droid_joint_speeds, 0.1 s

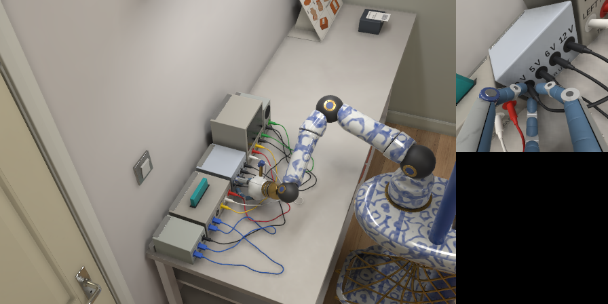R joints 17 73 60 110 36 -83 102, 653 152 867, 87 -21 -45, -50 -28 -82, 19, tips 0 -18 145, 14 8 146, -16 10 147. Torso joints 513. Base. Camera 68 1230 2287, 35 -61 -71, -90 -43 -8

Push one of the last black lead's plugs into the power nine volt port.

[0.42, -0.17, 0.42, 0.33, 0.38, 0.35, 0.04, 0.79, 0.000, 0.000, 0.000, 0.000, 0.000, 0.000, 0.012, -0.004, -0.001, -0.001, 0.000, 0.000, 0.00]
